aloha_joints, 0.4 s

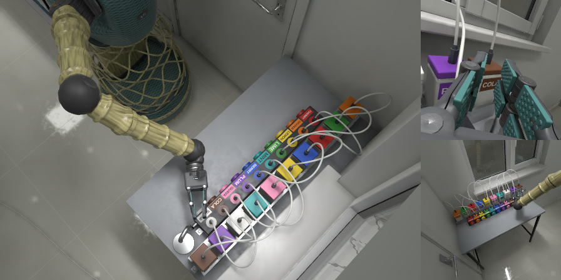R joints 124 27 19 101 25 84 142, 917 -440 181, 74 -67 1, -67 -74 1, 21. Torso joints 562. Base. Camera 1115 -548 1630, -23 22 -95, 74 67 -2
[2.167, 0.473, 0.325, 1.769, 0.441, 1.460, 2.482, 0.19, 0.562, 0.000, 0.000, 0.000]

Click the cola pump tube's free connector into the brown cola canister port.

[2.190, 0.448, 0.347, 1.898, 0.480, 1.579, 2.514, 0.19, 0.563, 0.000, 0.000, 0.000]
